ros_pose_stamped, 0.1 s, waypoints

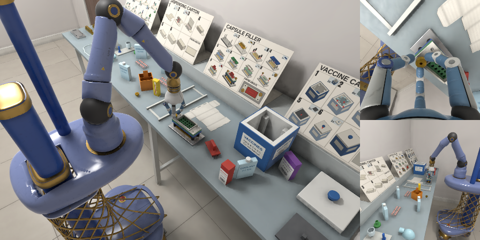R 414 9 96, 1 1 -100, 34 -94 0, 26, tips 0 -21 146, 20 8 146, -18 11 146. Base. Camera -102 -710 906, 44 57 -69, 79 -61 0
pose: {position: {x: 0.4137, y: 0.0094, z: 0.0961}, orientation: {x: -0.985, y: -0.174, z: -0.004, w: 0.003}}
gripper: {position: 0.0259}
thumb: {thumb_x: 0.0000, thumb_y: -0.0208, thumb_z: 0.1456}
index: {index_x: 0.0197, index_y: 0.0081, index_z: 0.1461}
middle: {middle_x: -0.0178, middle_y: 0.0105, middle_z: 0.1461}
base: {forward: 0.0000, left: 0.0000, turn_left: 0.000}

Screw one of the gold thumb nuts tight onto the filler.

pose: {position: {x: 0.4142, y: 0.0092, z: 0.0959}, orientation: {x: -0.874, y: -0.487, z: -0.007, w: -0.001}}
gripper: {position: 0.0235}
thumb: {thumb_x: 0.0000, thumb_y: -0.0213, thumb_z: 0.1465}
index: {index_x: 0.0194, index_y: 0.0081, index_z: 0.1462}
middle: {middle_x: -0.0108, middle_y: 0.0120, middle_z: 0.1439}
base: {forward: 0.0001, left: 0.0000, turn_left: 0.000}
